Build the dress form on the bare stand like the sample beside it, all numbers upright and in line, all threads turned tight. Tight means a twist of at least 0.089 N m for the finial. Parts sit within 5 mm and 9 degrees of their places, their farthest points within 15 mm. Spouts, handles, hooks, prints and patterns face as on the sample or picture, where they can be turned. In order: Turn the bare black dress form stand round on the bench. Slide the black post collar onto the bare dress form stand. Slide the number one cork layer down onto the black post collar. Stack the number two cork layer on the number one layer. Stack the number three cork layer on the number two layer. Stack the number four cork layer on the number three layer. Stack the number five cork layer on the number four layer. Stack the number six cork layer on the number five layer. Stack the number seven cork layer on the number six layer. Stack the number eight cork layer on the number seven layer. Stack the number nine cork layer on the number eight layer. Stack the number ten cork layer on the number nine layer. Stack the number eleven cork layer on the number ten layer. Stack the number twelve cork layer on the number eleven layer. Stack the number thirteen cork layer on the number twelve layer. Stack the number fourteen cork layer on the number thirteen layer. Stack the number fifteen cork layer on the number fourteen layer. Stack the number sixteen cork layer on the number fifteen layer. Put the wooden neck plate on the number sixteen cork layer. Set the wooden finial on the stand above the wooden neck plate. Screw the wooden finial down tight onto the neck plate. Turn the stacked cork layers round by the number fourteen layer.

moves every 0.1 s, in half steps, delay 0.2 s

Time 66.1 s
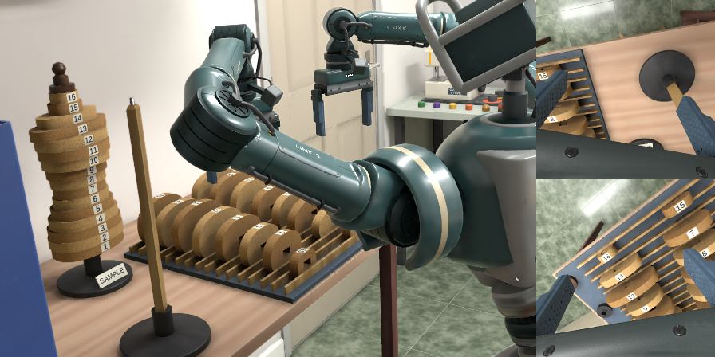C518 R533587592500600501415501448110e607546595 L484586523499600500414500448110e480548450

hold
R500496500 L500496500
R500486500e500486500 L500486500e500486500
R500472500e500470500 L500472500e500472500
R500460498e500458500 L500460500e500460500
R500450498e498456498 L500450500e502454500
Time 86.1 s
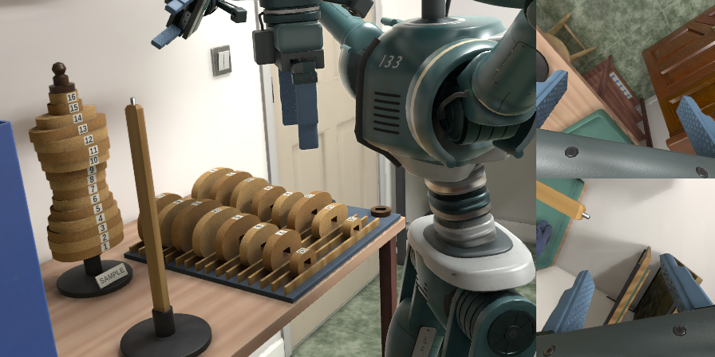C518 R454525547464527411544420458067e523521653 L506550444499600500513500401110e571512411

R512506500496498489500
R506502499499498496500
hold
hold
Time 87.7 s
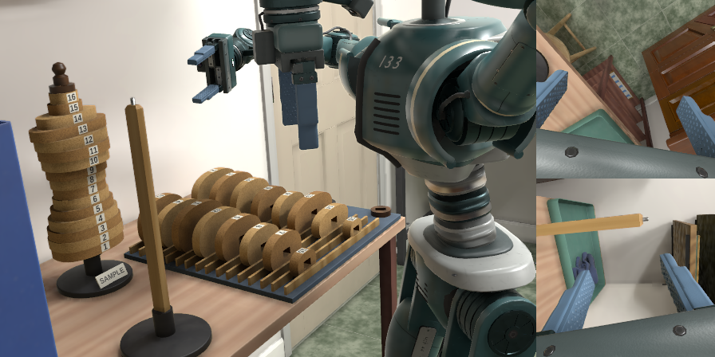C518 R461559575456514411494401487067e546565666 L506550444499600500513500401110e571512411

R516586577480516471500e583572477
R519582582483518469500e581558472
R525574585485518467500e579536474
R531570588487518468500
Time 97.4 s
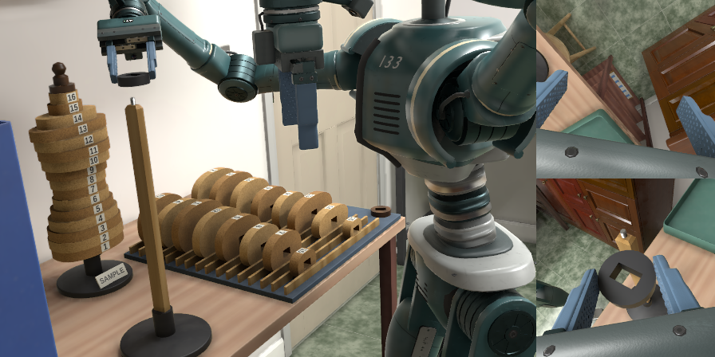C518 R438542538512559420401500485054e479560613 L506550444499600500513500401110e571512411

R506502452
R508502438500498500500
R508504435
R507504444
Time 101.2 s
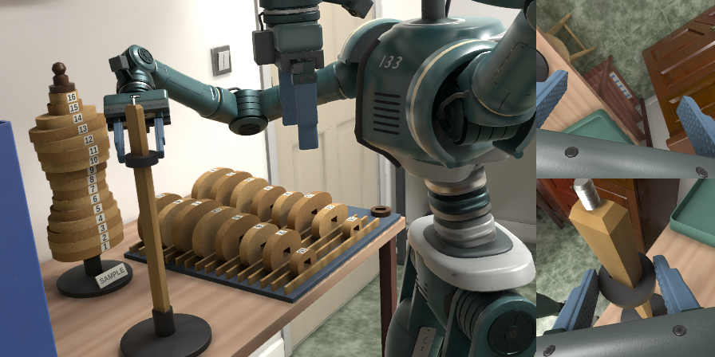C518 R441578520512558420401499484054e484583611 L506550444499600500513500401110e571512411

R505604505
R505604505
R505606505
R507606505
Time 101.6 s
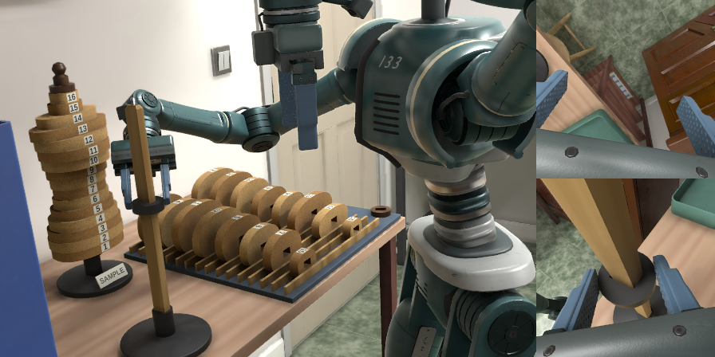C518 R440599520512558419401499485054e489592612 L506550444499600500513500401110e571512411

R507604505
R509604506
R509602506
R510596504e516522490
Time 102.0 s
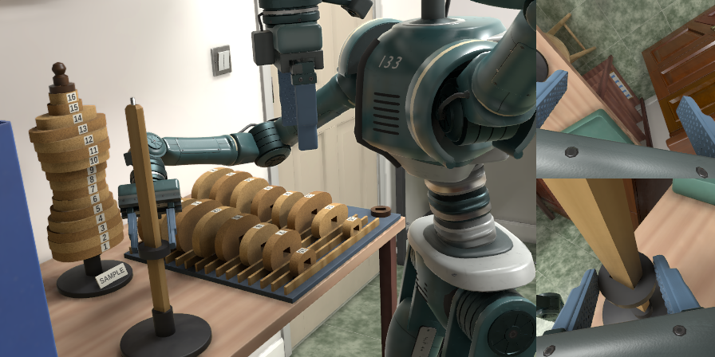C518 R440623520511558419401499485054e494600610 L506550444499600500513500401110e571512411

R510572504
R508546503
R508526503
hold
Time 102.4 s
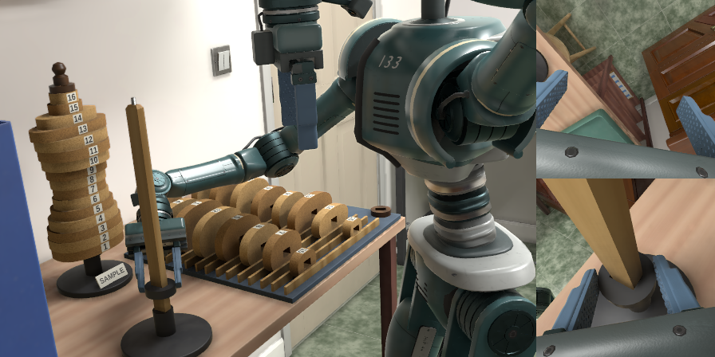C518 R440636520511558419401499485054e496604608 L505550444499600500513500401110e571512411

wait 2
R510504504
R510508504
R510512504
R512514504503496496500
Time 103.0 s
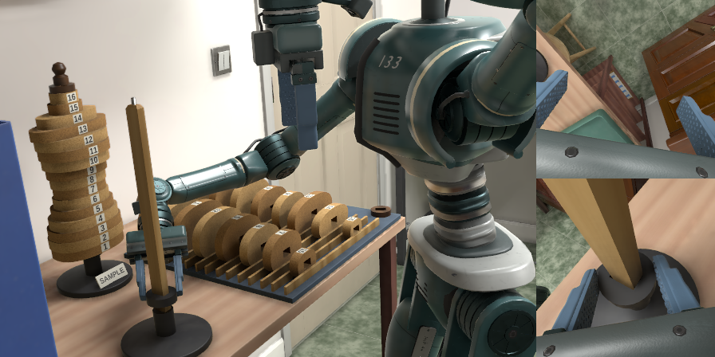C518 R440638520511558419401498485054e496604608 L506550444500600500513500401110e571512411

R512512504
R512512504503496496500
R514516504505496497500
R512512504
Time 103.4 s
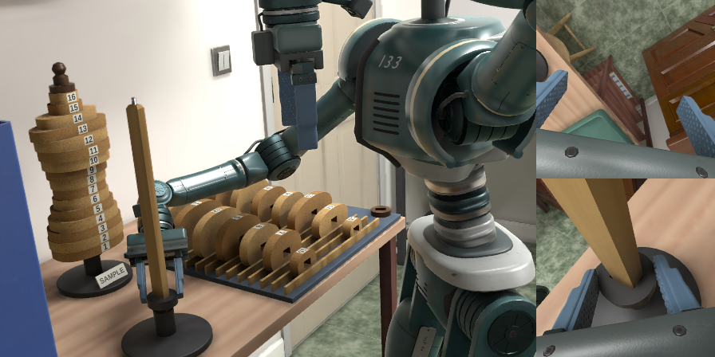C518 R441641520512558420401500485054e497605607 L506550444500600500513500401110e571512411

R512512504
R500496500500500500500
hold
hold
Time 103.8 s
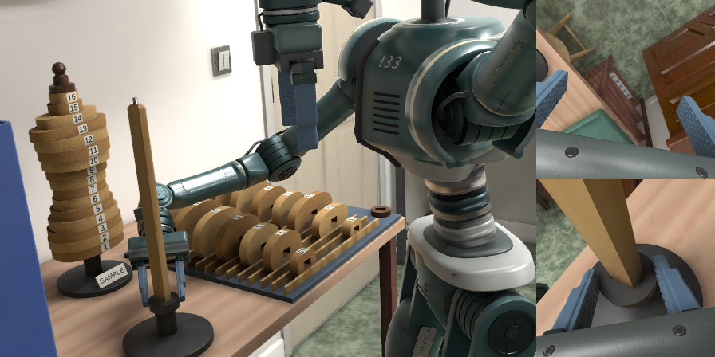C518 R441642520512559420401499485054e497605607 L506550444500600500513500401110e571512411

hold
hold
hold
R500498500498500500513
hold
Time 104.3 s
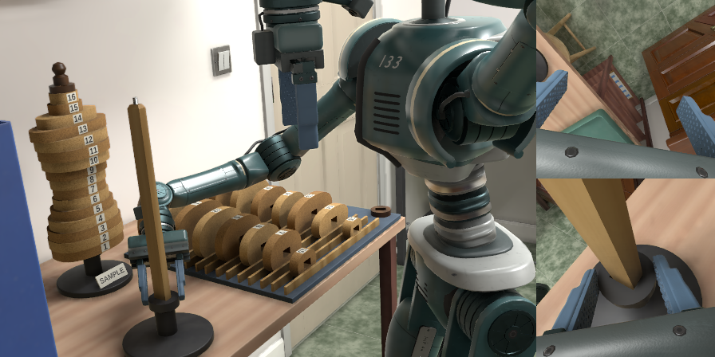C518 R441641520512559420401499485054e497605607 L506550444499600500513500401110e571512411

R500500500500500500500
hold
hold
hold
R499498506
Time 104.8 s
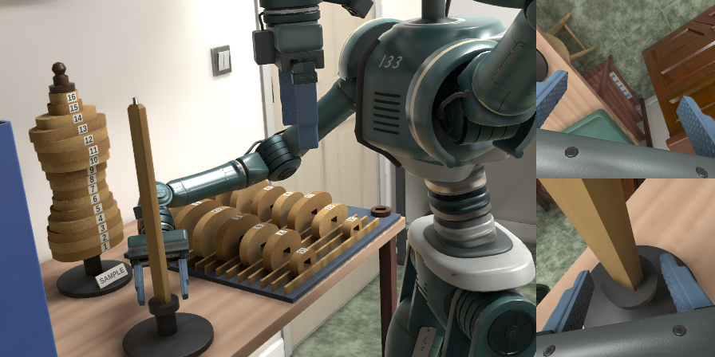C518 R441641520512559420401499485067e497605607 L506550444499600500513500401110e571512411

R498496514
R497490530
R496484540
R495482546
R495482544
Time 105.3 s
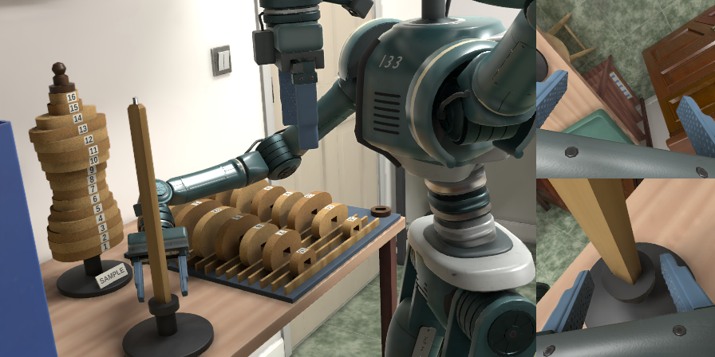C518 R440639525512559420401499485067e497604611 L506550444499600500513500401110e571512411

R495486534
R497492522
hold
hold
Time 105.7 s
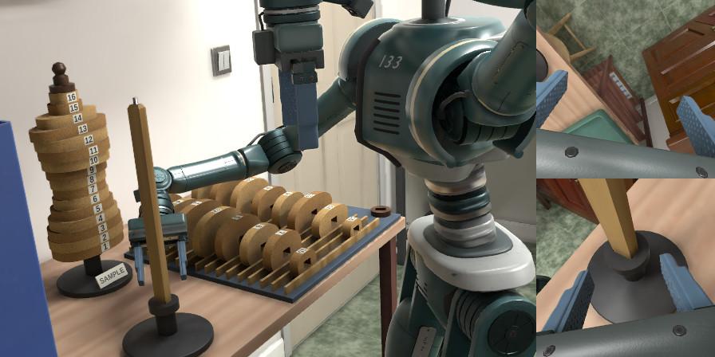C518 R439636532512559420401499485067e498603615 L506550444499600500513500401110e571512411

R500500500
hold
R500500502500500500466
R503496507500502500500
R508492515498506500500
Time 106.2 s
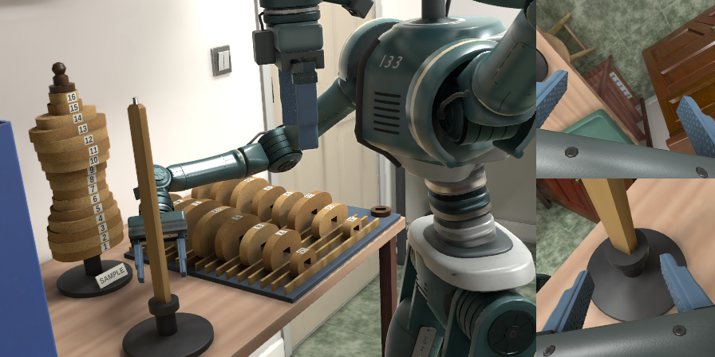C518 R439636533512559420401499485067e498603615 L506550444499600500513500401110e571512411

R513486532496512501500
R519480548495516503500
R526472567493522505500
R532466580491528507500
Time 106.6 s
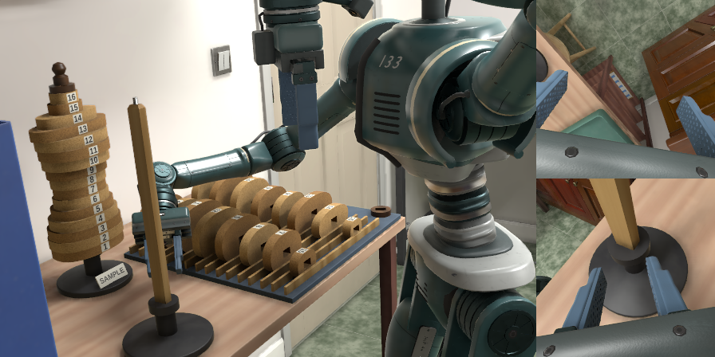C518 R441634538507557418400498491033e503603624 L506550444499600500513500401110e571512411

R536464591489532506500
R538460593489532504500e594464598
R538460595491530505500
R535460597493530505500
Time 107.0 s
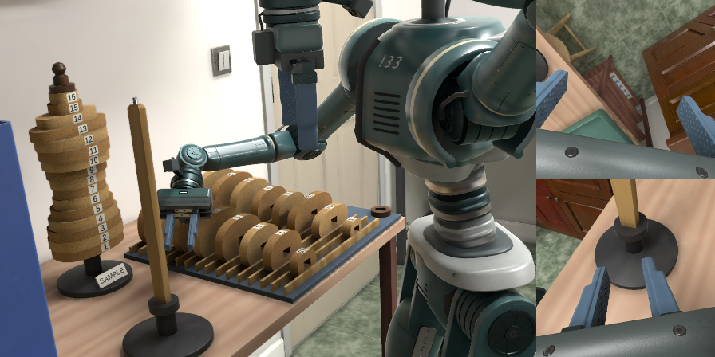C518 R447627555487552415401495512033e521600644 L506550444499600500513500401110e571512411

R529464598497526504500
R521466600504520499500
R512468603513512494500
R505470606520506491500
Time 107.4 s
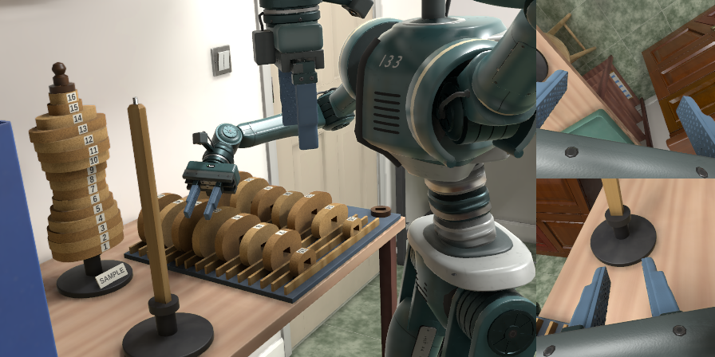C518 R454619576469548418406493532033e537584660 L506550444499600500513500401110e571512411

R499474607526500488500
R495478611531498485500
R495484611529500482500e483378505
R497494607525506484500e480374497
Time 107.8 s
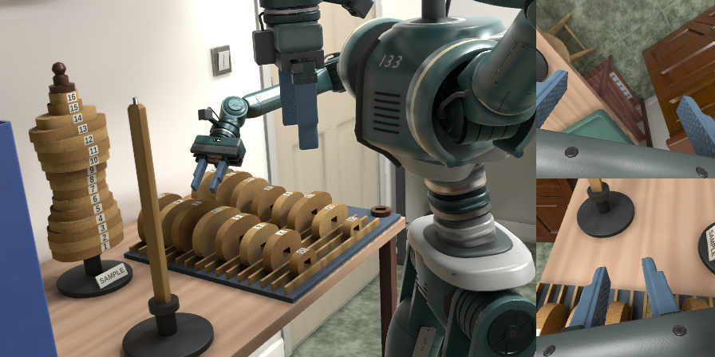C518 R454612601470565430406494534033e539562666 L506550444499600500513500401110e571512411

R502508602518514489500
R508526590509520491500
R509544572503524494500
R508556552499524496500
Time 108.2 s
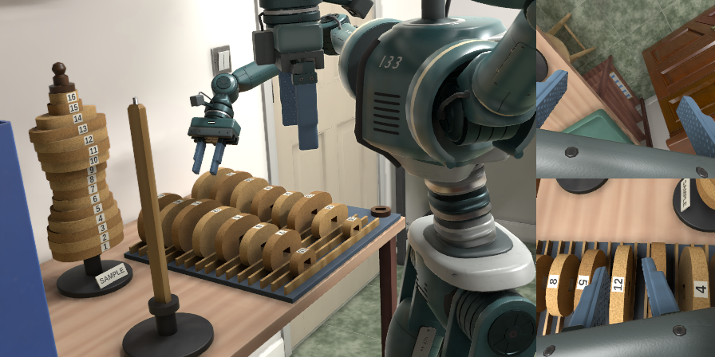C518 R454614621471576442409498542033e538543665 L506550444499600500513500401110e571512411

R504554529498522498500
R498546514500518498500
R495534503502512498500
R494522497502506500500
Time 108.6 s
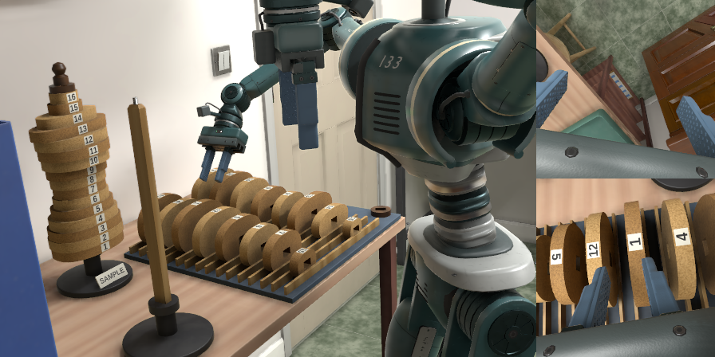C518 R454623629465576445416500554033e538544665 L506550444499600500513500401110e571512411

hold
hold
hold
R496504497500502500500
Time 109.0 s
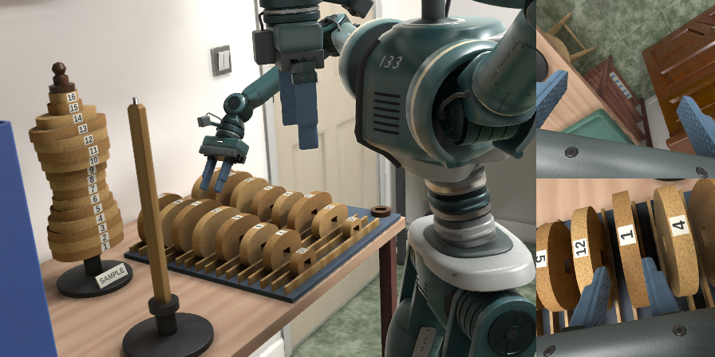C518 R454627628463577447418500557033e538547666 L506550444499600500513500401110e571512411

R492510497
R489522494
R487530492
R486534488500502500500
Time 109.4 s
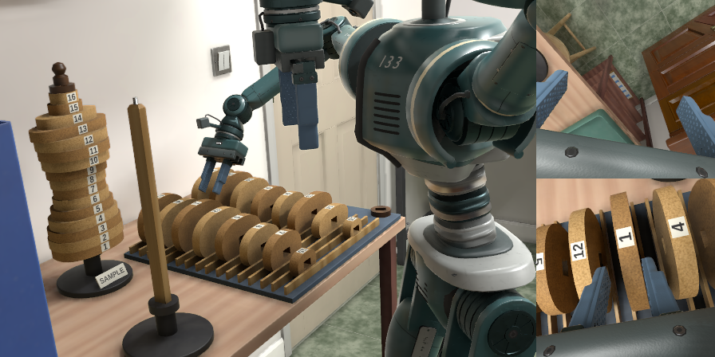C518 R452630628463577448419500558033e538551666 L506550444499600500513500401110e571512411

R488532488
R491526491
R495516493
R497508495
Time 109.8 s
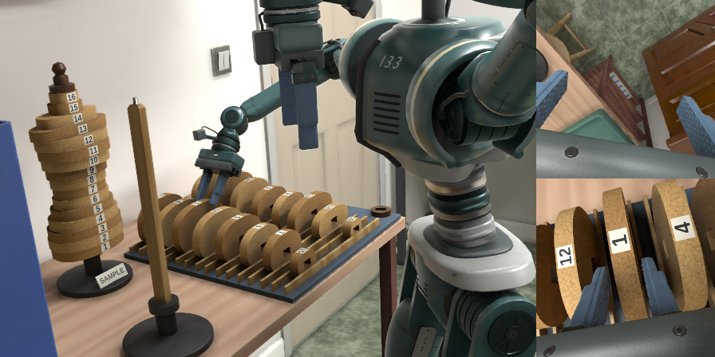C518 R450636625462576448419500559033e539563666 L506550444499600500513500401110e571512411

hold
hold
hold
R502500500500500498467
hold
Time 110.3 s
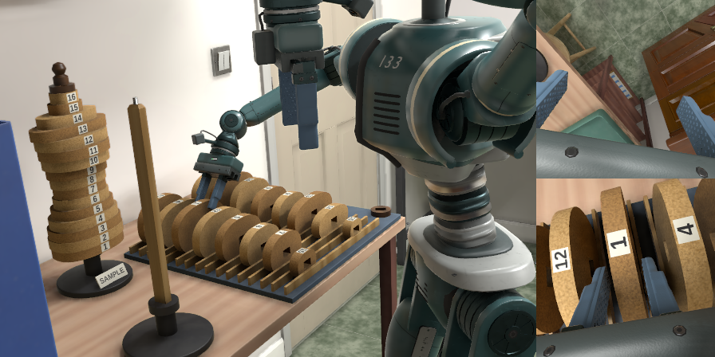C518 R449637625462577448419500559033e538565665 L506550444499600500513500401110e571512411

hold
hold
hold
hold
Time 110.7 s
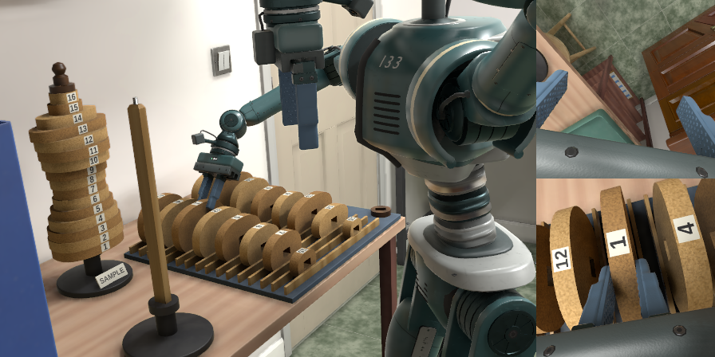C518 R449637625463577448419500559021e538565665 L506550444499600500513500401110e571512411

R500496500
R500486500502498500500
R498470500506496503500
R498452498508492503500
R498438489512490504500
R496426477517486509500
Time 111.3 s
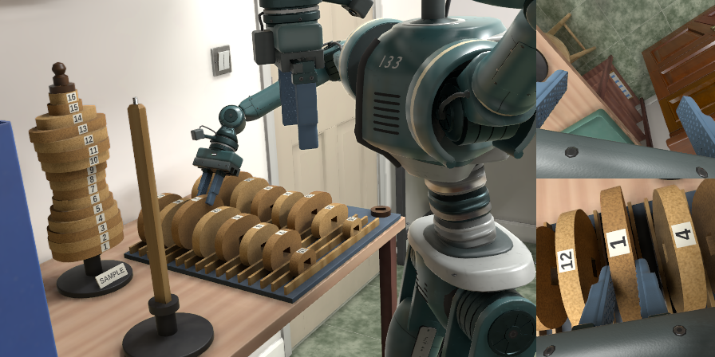C518 R449630625464579450417497556021e538560666 L506550444499600500513500401110e571512411

R494426461520482511500
R494434446522478514500
R492444436524476516500
R489450429523476518500
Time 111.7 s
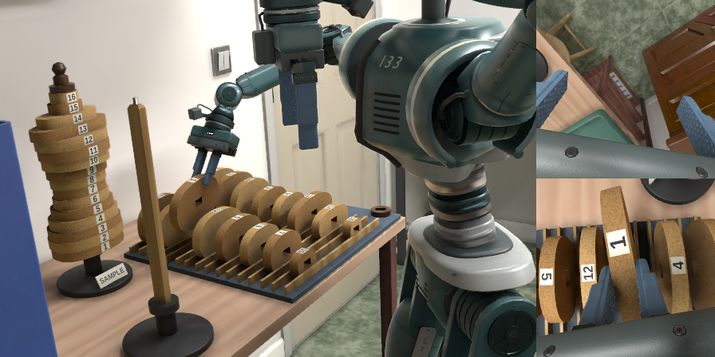C518 R449615616463583458411481542021e538554666 L506550444499600500513500401110e571512411

R485452427525476520500
R486452425525476520500
R486452423525474520500
R488452423525474518500
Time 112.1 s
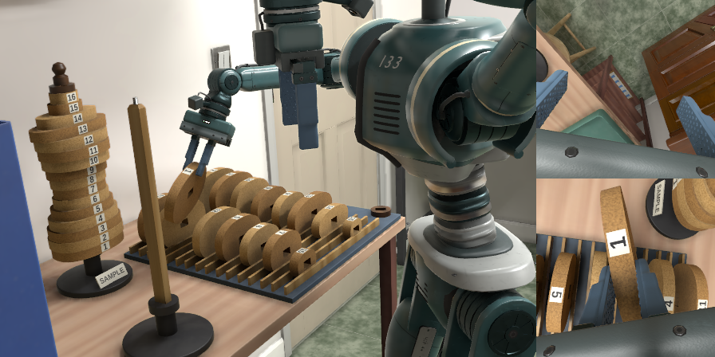C518 R447606602458584465410465524021e532572663 L506550444499600500513500401110e571512411

R488450423523474518500
R488450423523476518500
R489454429525476518500
R489458440525476518500
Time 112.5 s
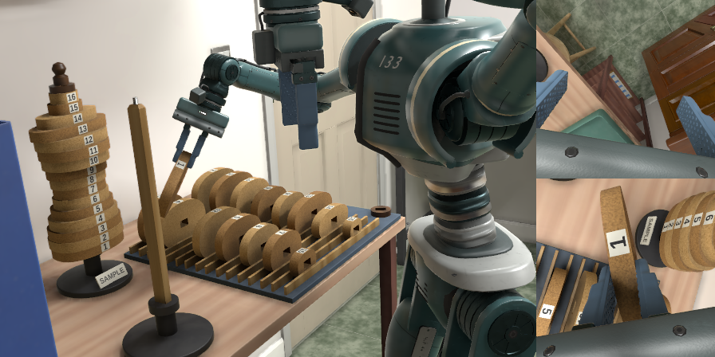C518 R445595584452583473414449497021e517581653 L506550444499600500513500401110e571512411

R491464452525474518500
R493470467528476517500
R493474481528476515500
R493480493528478515500
